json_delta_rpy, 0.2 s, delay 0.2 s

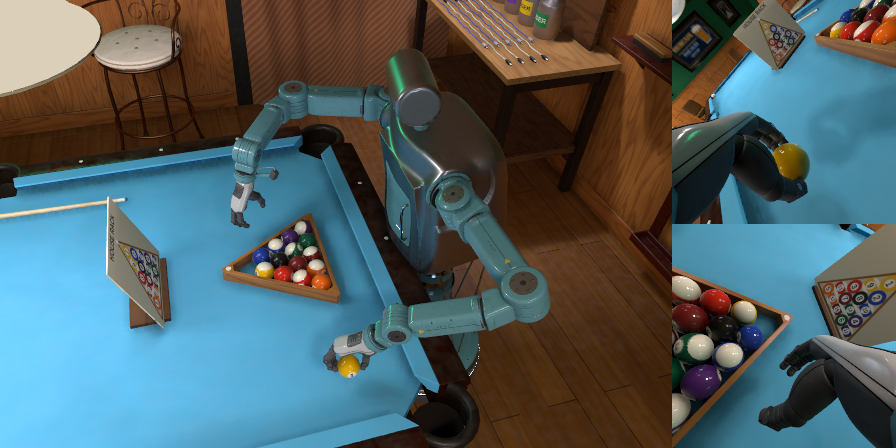R 558 -135 874, -36 -24 -90, 78 46 -43, 63, tips 15 8 124, 21 86 126, 4 85 126. L 423 425 832, 0 1 -100, -94 35 0, 51, tips 16 -13 124, 21 -79 125, 4 -78 125. Base. Camera 684 1186 2063, -20 -70 -68, -96 27 1

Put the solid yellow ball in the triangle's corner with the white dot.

{"right": {"position": {"x": -10.2, "y": -43.7, "z": 4.5}, "rotation": {"roll": 1.3, "pitch": -3.1, "yaw": -3.1}}, "left": {"position": {"x": 17.8, "y": -42.7, "z": 4.0}, "rotation": {"roll": 0.0, "pitch": -0.6, "yaw": -4.7}, "grip": 0.38}}
